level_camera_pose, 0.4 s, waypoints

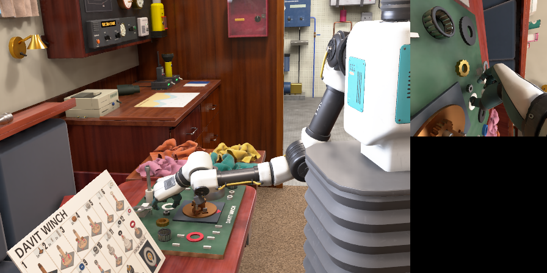R -158 629 1323, -11 81 58, -98 1 -20, 24, tips 15 20 124, 15 74 125, 6 44 74, -10 40 66, -21 39 59. Base. Camera 677, -1 28 96, 100 4 0
R461657581489581558402501480024t500500500i500500500m500500500r500500500l500500500 B500500500

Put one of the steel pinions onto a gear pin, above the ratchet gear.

R461658581489581558402501480003t501519497i503482497m500500498r500500498l500500498
